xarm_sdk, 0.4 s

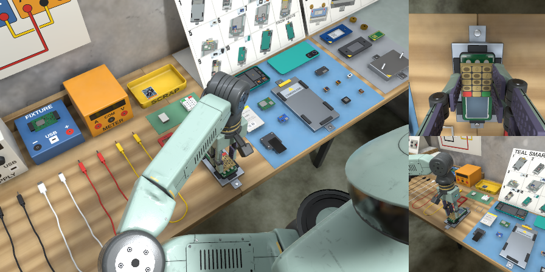R 536 1 855, 0 0 -100, 0 100 0, 36. Base. Camera 146 309 1648, 49 -31 -81, -56 -83 -2
arm.set_servo_cartesian([535.6, 1.0, 855.1, -179.9, 0.0, -179.9])
arm.set_gripper_position(255)
base.move(0.0, 0.0, 0.0)

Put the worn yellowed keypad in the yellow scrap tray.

arm.set_servo_cartesian([612.0, -4.1, 870.4, -180.0, 0.0, -179.9])
arm.set_gripper_position(207)
